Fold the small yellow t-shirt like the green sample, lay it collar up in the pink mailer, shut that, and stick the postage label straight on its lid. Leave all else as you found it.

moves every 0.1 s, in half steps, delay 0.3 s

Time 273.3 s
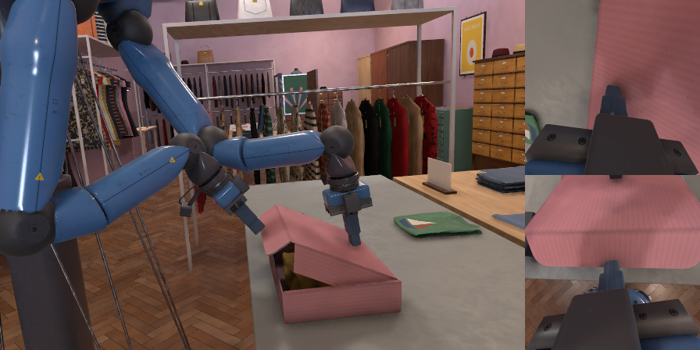C512 R494575460558580516526500403000e407544392 L547588465515599502402516491000e465531498

hold
hold
R498504499501500498500
R498506499
R498508499
R500508500
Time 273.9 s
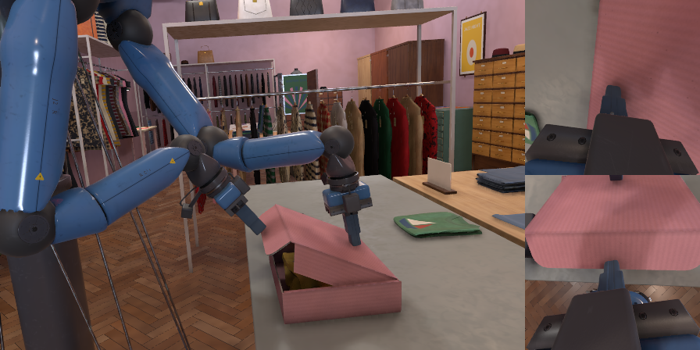C512 R494575460559579515526499403000e408544392 L547588465515599502402516491000e465531498

R503510499
R503510499
R503510499 L497504501
R503510499
R502508501 L497504501
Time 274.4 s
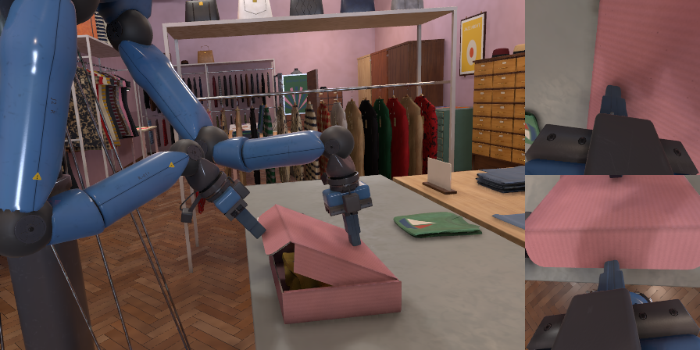C512 R494578460560579516526500403000e407543392 L547588465515599502402516491000e465531498

R503508502
R504508500
R504508500 L497504501
R503510499
R504510500
